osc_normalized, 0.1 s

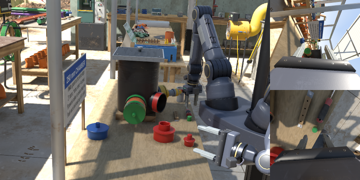R 17 -461 767, 0 0 -100, -100 -3 0, 54. L 495 273 955, 45 -89 0, -15 -8 98, 69. Base. Camera 1105 1053 1420, -40 -86 -30, -91 41 4

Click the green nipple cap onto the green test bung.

[-0.002, 0.001, -0.030, 0.000, 0.000, 0.000, 0.02, 0.000, 0.000, 0.000, 0.000, 0.000, 0.000, -0.26, 0.000, 0.000, 0.000]
